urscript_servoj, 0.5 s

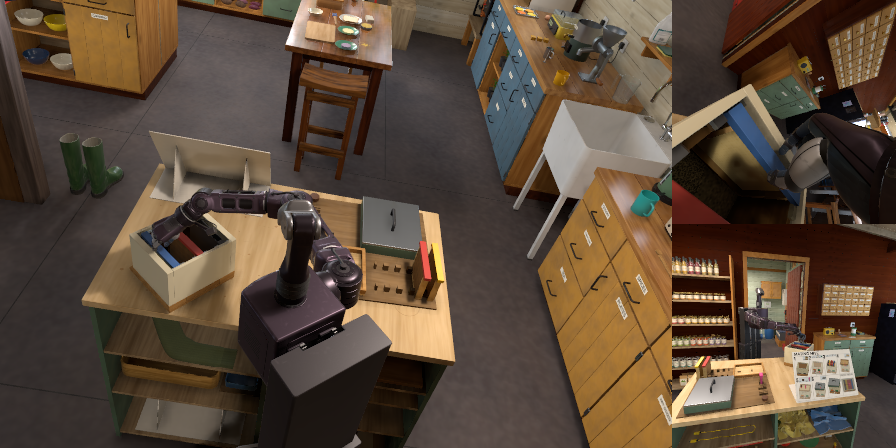R joints 84 19 -95 72 112 -41 -66, 582 69 183, 36 14 -92, -18 98 8, 14, tips 12 20 105, 13 56 105, 5 38 54, -9 35 48, -18 35 44. Torso joints 763. Base. Camera -504 464 1327, 54 -53 -65, -58 -80 17
servoj([1.4722, 0.3379, -1.6514, 1.2596, 1.9481, -0.7135, -1.1583])
rq_move(211)
set_thumb([0.012, 0.020, 0.105])
set_index([0.013, 0.056, 0.105])
set_middle([0.005, 0.038, 0.054])
set_ring([-0.009, 0.035, 0.048])
set_little([-0.018, 0.035, 0.044])
set_torso([0.763])
set_base([0.000, 0.000, 0.0000])

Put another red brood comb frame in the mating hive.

servoj([1.5743, 0.3887, -1.6579, 1.3731, 1.9563, -0.7478, -1.0528])
rq_move(208)
set_thumb([0.012, 0.021, 0.105])
set_index([0.013, 0.058, 0.105])
set_middle([0.005, 0.038, 0.059])
set_ring([-0.009, 0.034, 0.052])
set_little([-0.017, 0.033, 0.047])
set_torso([0.764])
set_base([0.000, 0.000, 0.0002])
